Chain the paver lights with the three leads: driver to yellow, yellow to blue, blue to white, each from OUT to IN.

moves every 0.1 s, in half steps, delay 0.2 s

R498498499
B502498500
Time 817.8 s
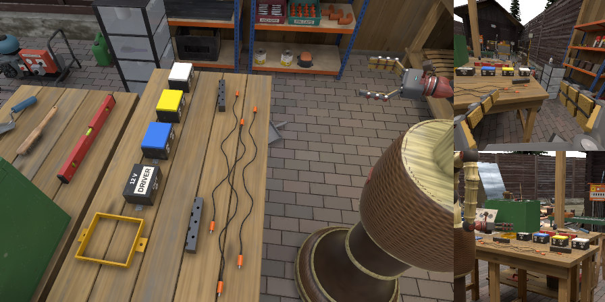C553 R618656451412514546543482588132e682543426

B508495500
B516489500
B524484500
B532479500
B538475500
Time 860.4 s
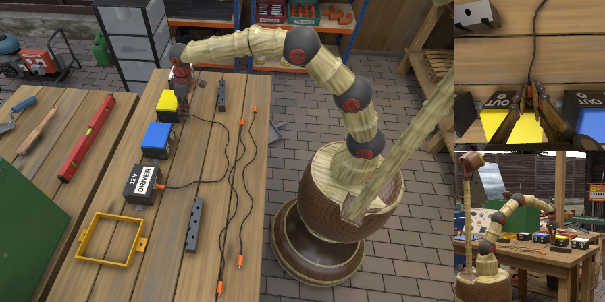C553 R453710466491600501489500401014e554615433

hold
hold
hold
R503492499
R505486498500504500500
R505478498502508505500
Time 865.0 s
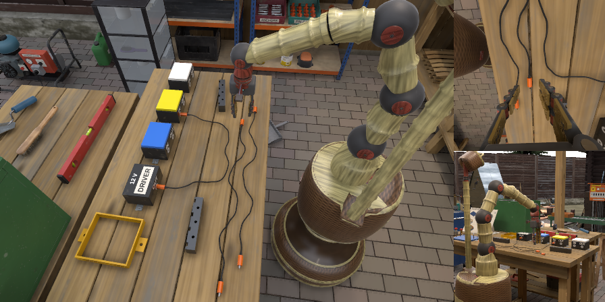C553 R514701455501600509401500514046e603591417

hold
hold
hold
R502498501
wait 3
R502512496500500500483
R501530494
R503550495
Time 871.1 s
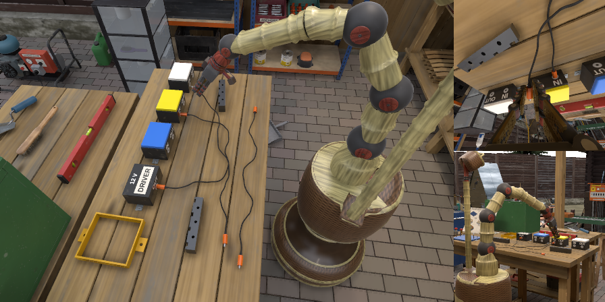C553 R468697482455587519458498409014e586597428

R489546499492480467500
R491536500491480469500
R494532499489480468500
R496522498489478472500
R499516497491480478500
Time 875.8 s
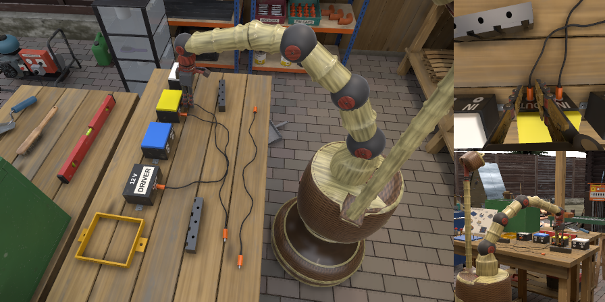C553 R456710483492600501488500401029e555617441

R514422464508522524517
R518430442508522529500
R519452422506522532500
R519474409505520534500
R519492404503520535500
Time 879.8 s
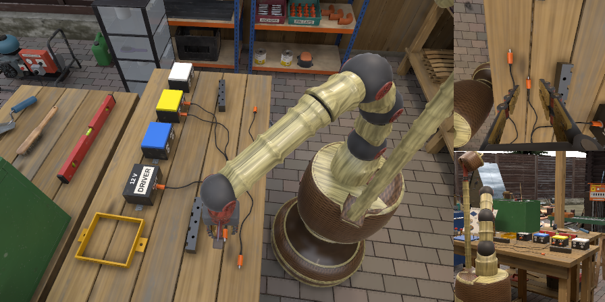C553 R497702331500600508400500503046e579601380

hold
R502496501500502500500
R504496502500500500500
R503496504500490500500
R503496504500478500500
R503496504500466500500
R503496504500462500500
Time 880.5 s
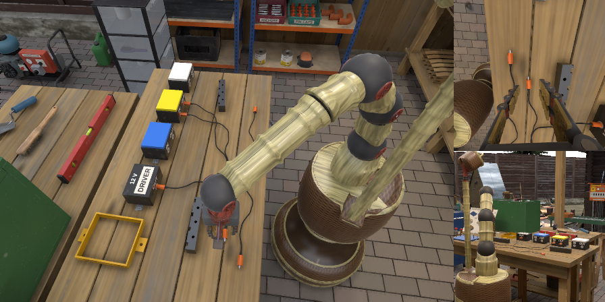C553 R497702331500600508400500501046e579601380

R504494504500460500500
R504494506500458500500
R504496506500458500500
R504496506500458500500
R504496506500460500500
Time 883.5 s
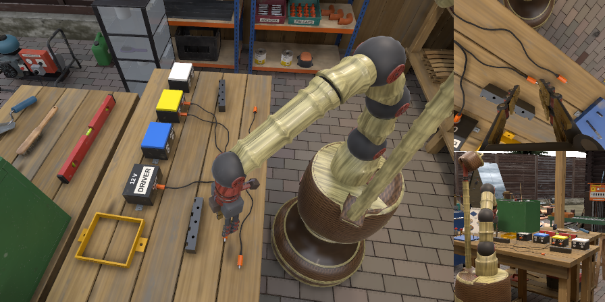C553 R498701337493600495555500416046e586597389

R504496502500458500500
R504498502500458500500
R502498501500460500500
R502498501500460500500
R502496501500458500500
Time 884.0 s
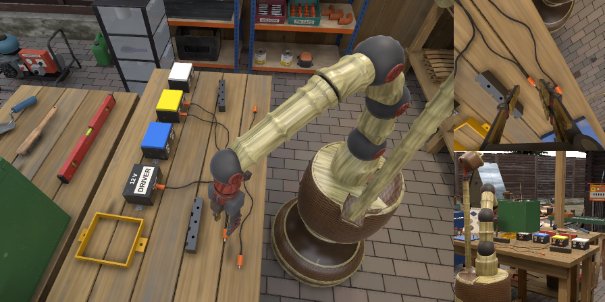C553 R498701337495600493579500438046e586597389

R504496502500458500500
R504496502500460500500
R504498502500460500500
R502498501500462500500
R502496501499466502500
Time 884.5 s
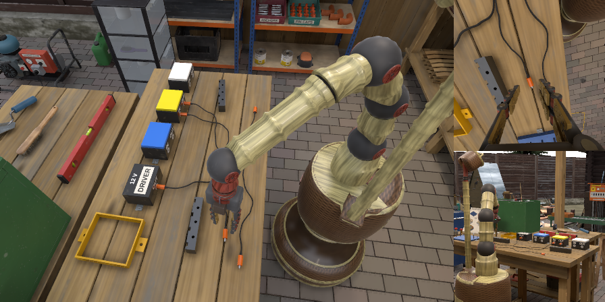C553 R498701337498600492595499470046e585597389

R504496502499476502500
R504496502500486500500
R504498502500494500500
R502498501500496500500
hold
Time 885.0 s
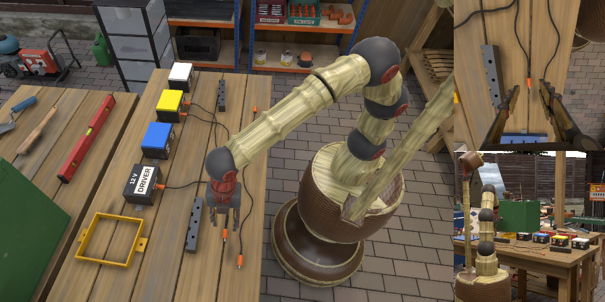C553 R498701337500600491600500495046e584597389

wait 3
R504496502
R505496503
hold
R504496502
hold
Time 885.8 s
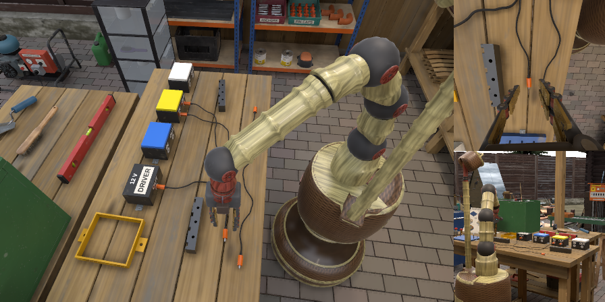C553 R498701338500600491600500496046e584597389

hold
R501512503500500500483
R500530504
R500548504
R501552503
R503550499
R503538499
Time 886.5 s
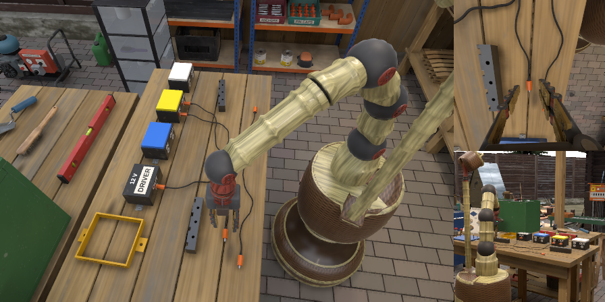C553 R498707338500600491600499496046e582599388

R503524499
R503514499
hold
hold
R502496501
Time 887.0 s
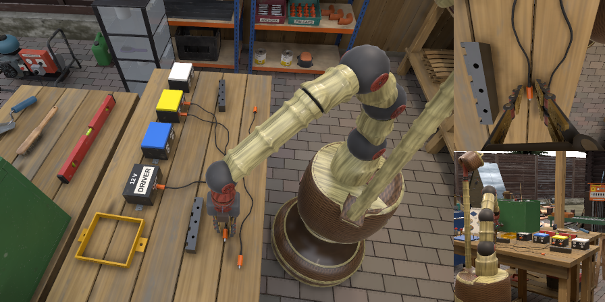C553 R498716338500600491600499496029e579601387

R502496501499500502471
hold
hold
hold
hold
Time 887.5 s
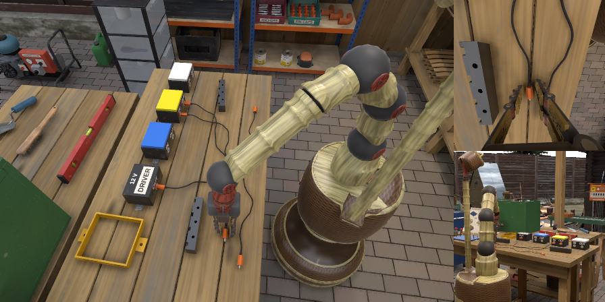C553 R498716338500600491600500496025e580601387

hold
hold
hold
hold
hold
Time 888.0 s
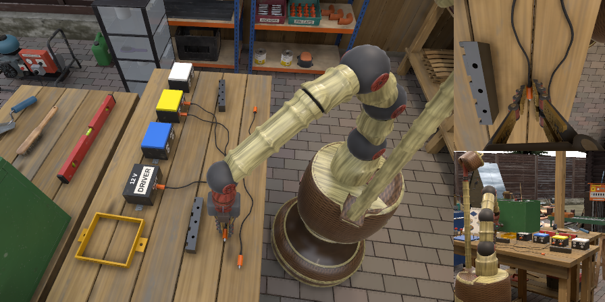C553 R498716338500600491600500496014e580601387

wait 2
R501486503
R499470506500504500500
R497450510496512507500
R495438513492520516500
R494422517487524525500
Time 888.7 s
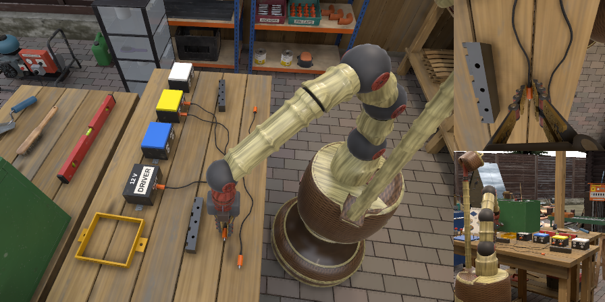C553 R497714338499600491600500495014e580600387

R491412518486524529500
R488408519483524529500
R486410522483522529500
R484410528480522530500
R481412533480522530500
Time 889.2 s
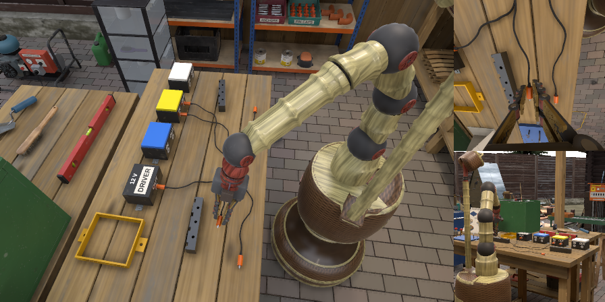C553 R495696342478596482595518475014e597593397

R475418541480522530500
R469428547480522530500
R462442557480522530500
R458458566480522530500
R454478573482528522500
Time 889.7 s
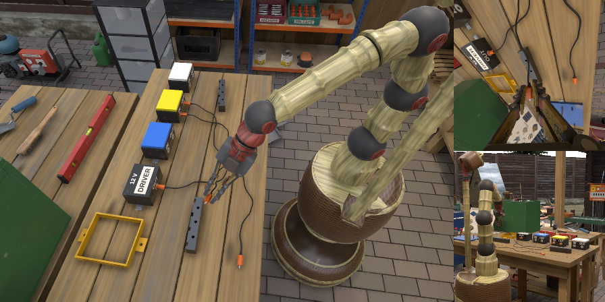C553 R488675352448581473580535451014e617589407

R454496578485534512500
R453504579487538504500
R457508581487540500500
R462508584486540497500
R466508586486540497500
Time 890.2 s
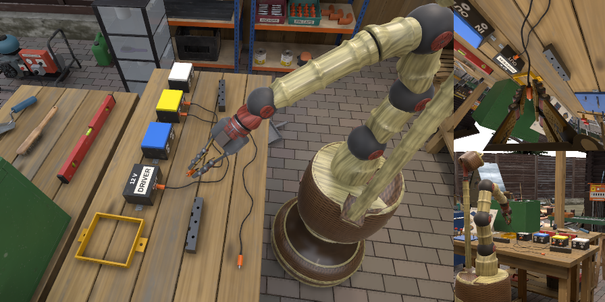C553 R477672368432570477561536430014e618589408

R469508588486542497500
R475508588489540495500
R480510588492536485500
R484514590493530474500
R483524588493526465500
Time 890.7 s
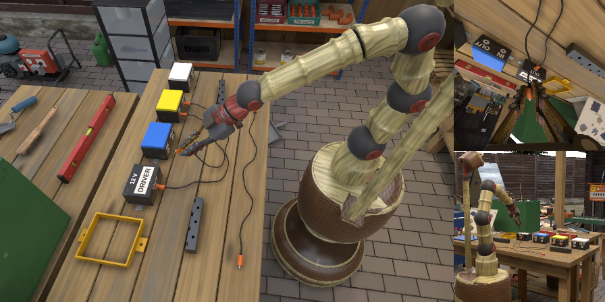C553 R467674389429570492535524409014e612590408

R482538580494522463500
R482554567494522463500
R482568554493522465500
R483576538493524465500
R482582527493524465500
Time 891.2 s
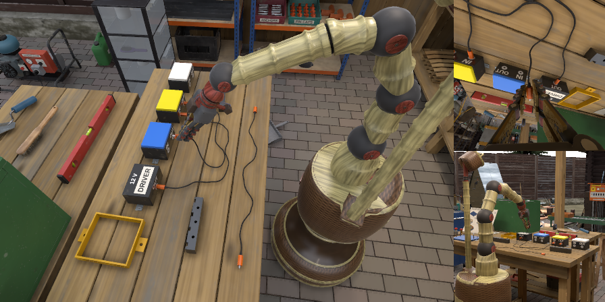C553 R462684411453588500517510402014e591593410

R486580515493522465500
R487574507492522467500
R492560503495522470500
R496550500496522473500
R496532500497516483500
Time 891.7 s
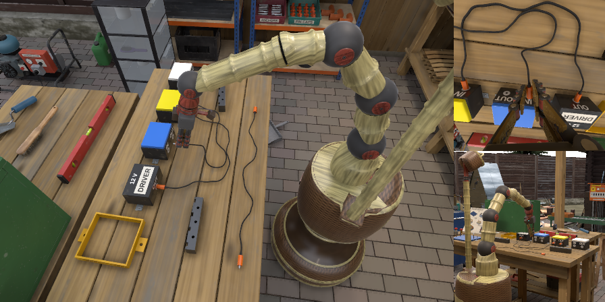C553 R457703416482598501499501400014e566604412

R497520501497512492500
R500508500
R503504499500504500500
hold
R502500501
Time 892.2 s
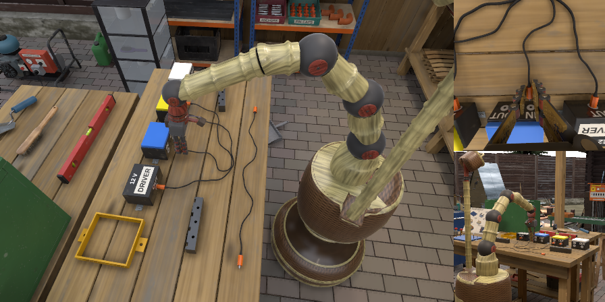C553 R456710416493600501489500401014e559608412

hold
hold
hold
R493496501
R484496501
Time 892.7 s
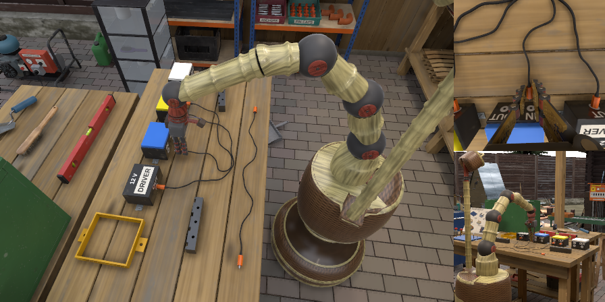C553 R456711416493600501488500401014e559609412

R477498502
R477498502499500502500
R483498503
R488496501
R487494503
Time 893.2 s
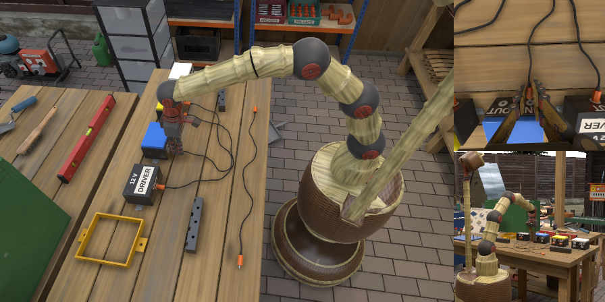C553 R451711416493600501488500401014e555611412

R485494504501500503500
R480494503
R478492504502500505500
R473492504501500507500
R472490506
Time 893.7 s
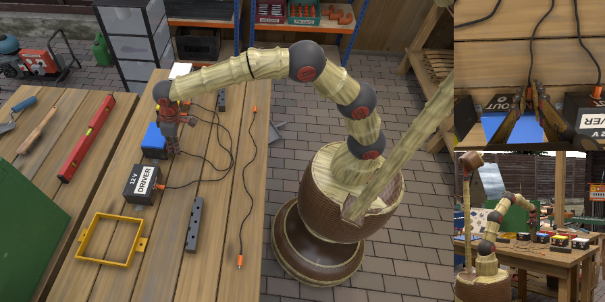C553 R448711416493600500488500401014e553613413

R468490506
R468490506501502512500
R476492503501502512500
R487494503502502510500
R496496503501500507500
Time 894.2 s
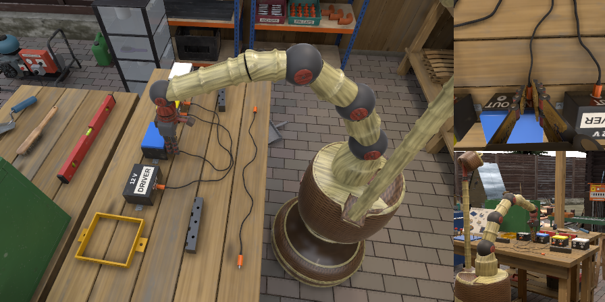C553 R447711416495600500488500401014e550616413

R504498502500500504500
R504500500
hold
hold
R504498502500502500515
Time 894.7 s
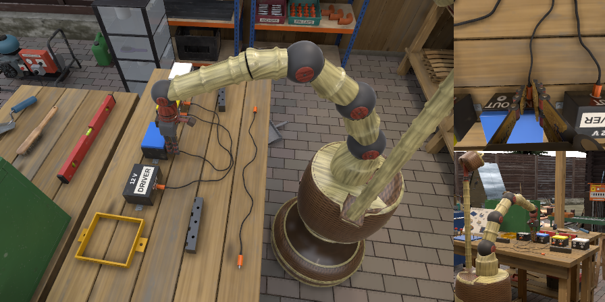C553 R447711416493600500488499401014e552613413

hold
hold
R504498502502500501500
hold
hold
hold
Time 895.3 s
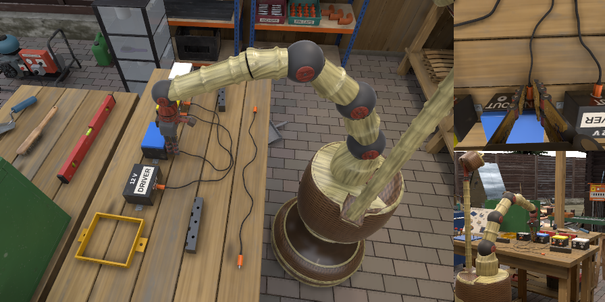C553 R448711417493600500488499401021e552613413

hold
R503490499
R506476496500498500500
R508458493501490507500
R510442489502482514500
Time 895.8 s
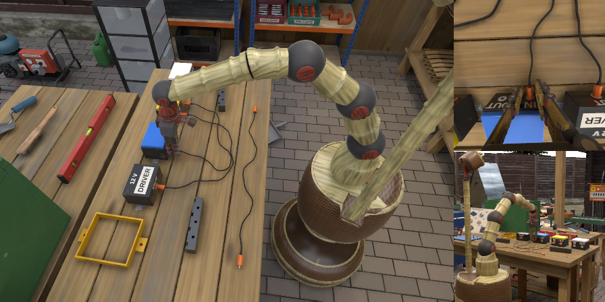C553 R448710417493600501488500401029e553613412

R517432480503478524517
R524430465504476531500
R533442447505476534500
R540464435505476534500
R541484427505478534500
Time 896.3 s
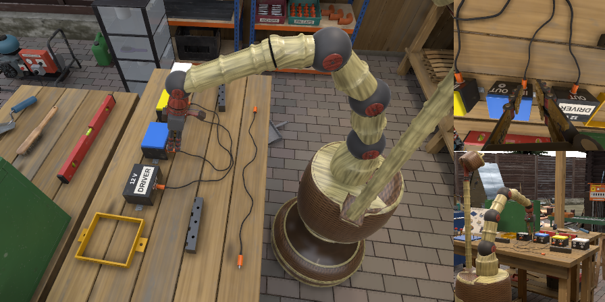C553 R452696411475597501504502400032e566603411

R544494426505478534500
R543496423505476534500
R543496423505476534500
R543496423505476534500
R545496424505474530500
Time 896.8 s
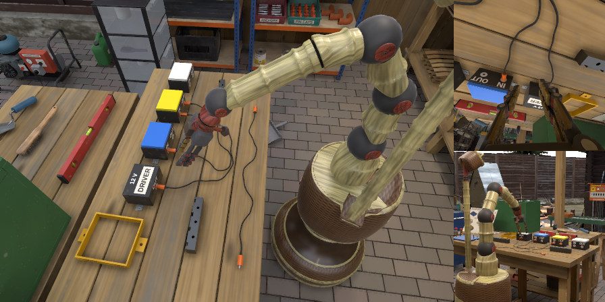C553 R463694391445583497523512403046e595594406

R547498425507468521500
R547498425511464510500
R546500422513462505500
R547500421514460503500
R547500421513460502500
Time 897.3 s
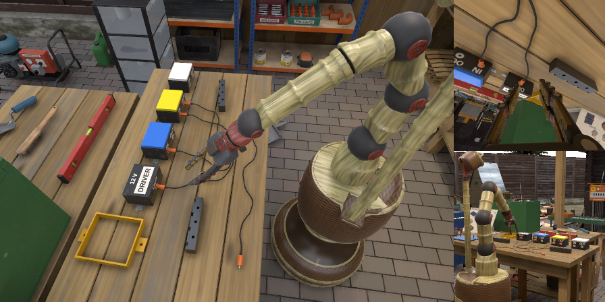C553 R474694373434574486545525414046e607592405

R548498423513460502500
R546498422513462497500
R549500421514464489500
R547500421515468479500
R548500423516472472500
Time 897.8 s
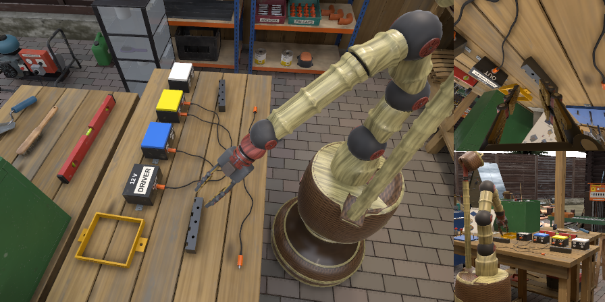C553 R484694356439575475568533434046e610591405

R548502423516476468500
R550502424516476468500
R550506424516476468500
R549510426516476468500
R547514430518476469500
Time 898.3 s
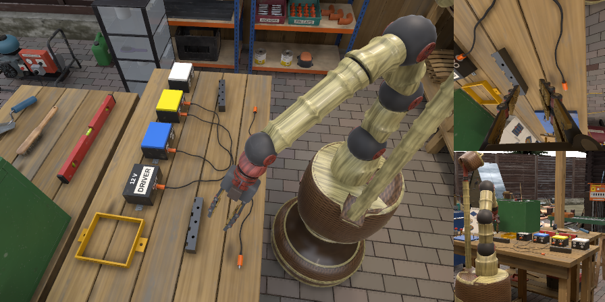C553 R496696337464590477587524456046e605591400

R543514437518476469500
R538514447517476471500
R531514457515476474500
R524512470510480480500
R516506481505486489500
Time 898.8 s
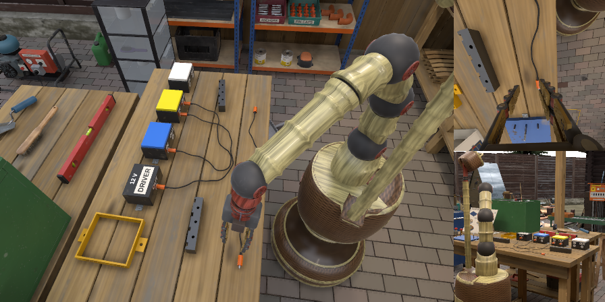C553 R506699322491599487597506478046e592595388

R512502490502492496500
R508500493501494498500
hold
hold
hold
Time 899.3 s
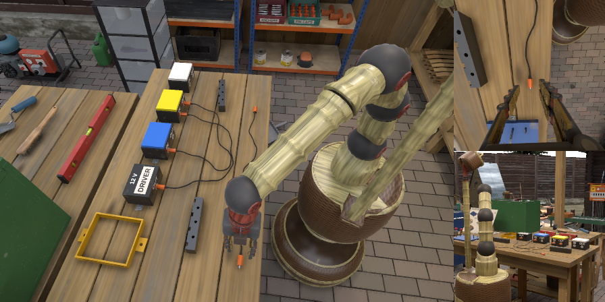C553 R509701317500600491599499488046e587598382

R504512500499500502483
R504530500
R507548499
R504552500
R505550498
R504540500
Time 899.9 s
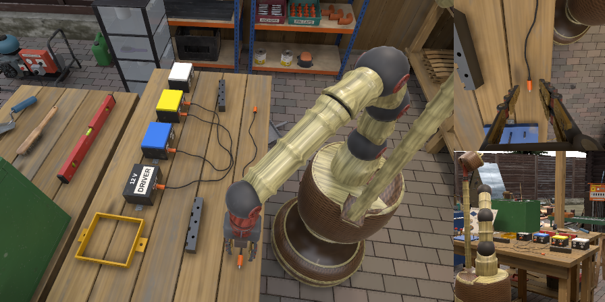C553 R510708317499600491599500488046e585599381

R503524499
R503512499
R503504499
R502500501
hold
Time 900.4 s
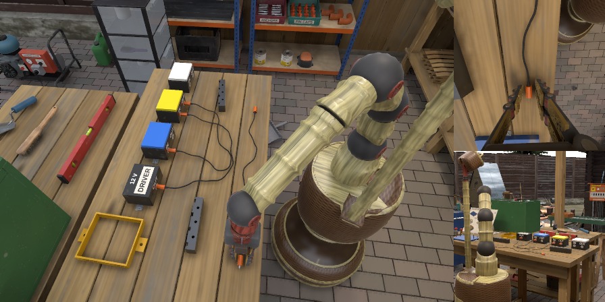C553 R510716317499600491599500488029e584601379

R502496501500502500471
hold
hold
hold
hold
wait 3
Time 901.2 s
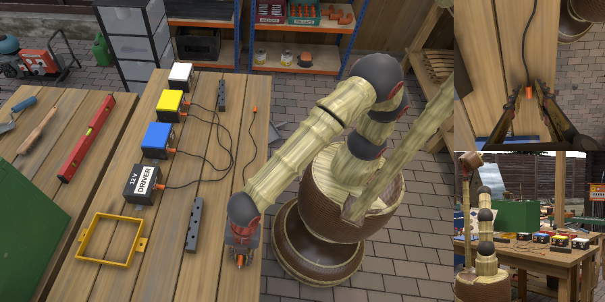C553 R510717317499600491599500487029e584601379

hold
hold
hold
hold
hold
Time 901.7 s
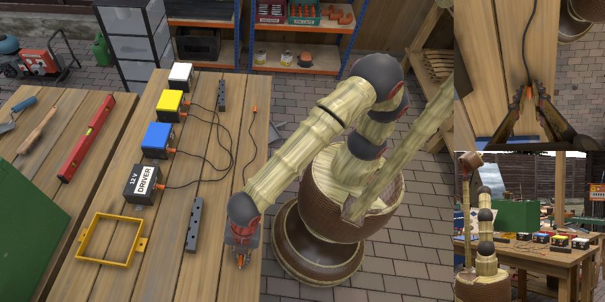C553 R510717317499600491599500487015e584601379

hold
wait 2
R502498501500500500510
R502498501500500500506e497492496
Re496492498
hold
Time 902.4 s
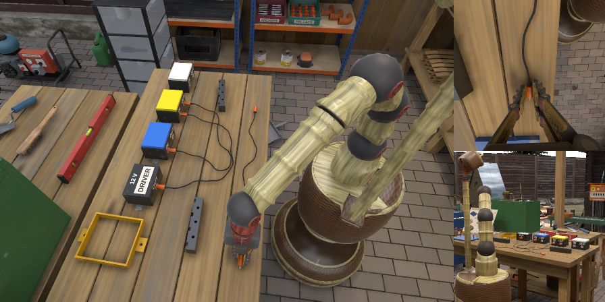C553 R510717317499600491599500487015e584601379

hold
hold
R504496502
R503496504
R503496504499500502479
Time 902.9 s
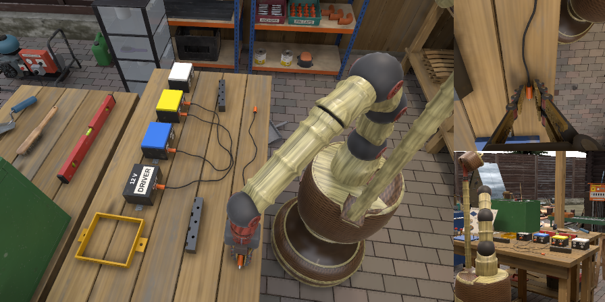C553 R510717317499600491599500487021e583600379

hold
hold
hold
hold
hold
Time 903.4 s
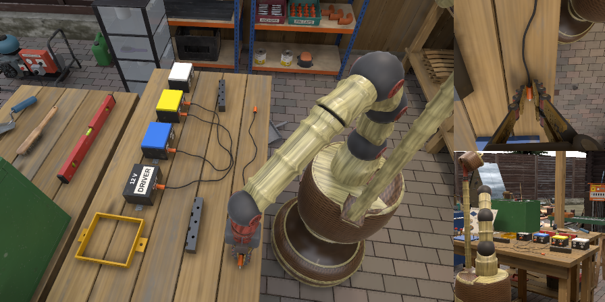C553 R510717317499600491599500487015e584600379

hold
hold
R500478504
R499456511500504500500
R495424515496512504500
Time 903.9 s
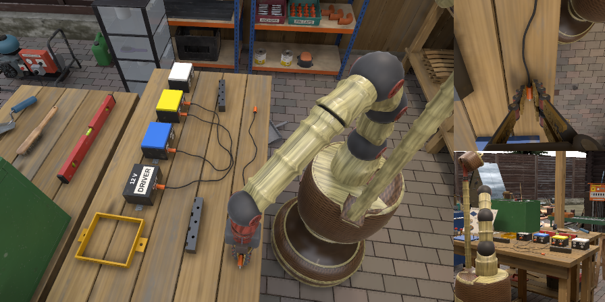C553 R510717317498600491599500487015e584600379

R492408521490522511500
R487390525484526519500
R487386529482528522500
R479388537481528524500
R470396545481528524500
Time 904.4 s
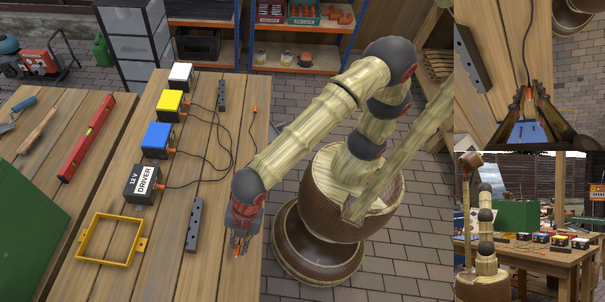C553 R507696322488598483596507472015e597592391

R457408559480526526500
R446422571480526526500
R434444581481526529500
R430464586483526529500
R428484589485526530500
